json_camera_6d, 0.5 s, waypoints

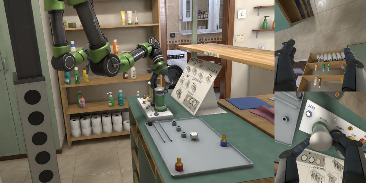R 123 -11 1306, 1 96 29, -65 -21 73, 52, tips 0 -34 145, 12 34 147, -12 35 147. L -284 -141 1705, 15 90 41, -97 7 21, 126, tips 0 75 145, 12 -74 147, -12 -74 147. Base. Camera 1345, -5 -96 -26
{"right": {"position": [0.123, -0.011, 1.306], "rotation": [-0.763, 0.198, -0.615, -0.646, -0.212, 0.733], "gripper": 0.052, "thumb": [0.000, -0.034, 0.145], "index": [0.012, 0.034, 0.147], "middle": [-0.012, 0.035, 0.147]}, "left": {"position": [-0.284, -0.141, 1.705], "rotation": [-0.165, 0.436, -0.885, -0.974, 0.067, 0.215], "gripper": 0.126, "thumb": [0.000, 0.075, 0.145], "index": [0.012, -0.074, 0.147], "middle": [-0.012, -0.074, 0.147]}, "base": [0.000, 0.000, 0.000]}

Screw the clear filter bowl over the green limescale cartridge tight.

{"right": {"position": [0.124, -0.011, 1.306], "rotation": [-0.154, 0.258, -0.954, -0.988, -0.044, 0.148], "gripper": 0.057, "thumb": [0.000, -0.036, 0.145], "index": [0.012, 0.037, 0.147], "middle": [-0.012, 0.037, 0.147]}, "left": {"position": [-0.283, -0.141, 1.705], "rotation": [-0.165, 0.437, -0.884, -0.974, 0.066, 0.215], "gripper": 0.126, "thumb": [0.000, 0.075, 0.145], "index": [0.012, -0.074, 0.147], "middle": [-0.012, -0.074, 0.147]}, "base": [0.000, 0.000, 0.000]}
